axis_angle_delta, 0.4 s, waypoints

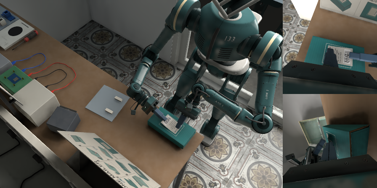R 465 -25 61, 3 94 -33, 1 -33 -94, 0. L 458 56 71, 67 -1 -75, -1 -100 0, 0. Base. Camera 1018 303 1193, -44 -37 -82, -63 78 -2

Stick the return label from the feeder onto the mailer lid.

right position: 0.0 -0.1 -0.3; rotation: 0.31 0.91 0.29 0.1; gripper: 0.0
left position: 0.0 -0.2 0.0; rotation: -0.16 -0.12 -0.98 0.5
base: 0.0 0.0 0.0
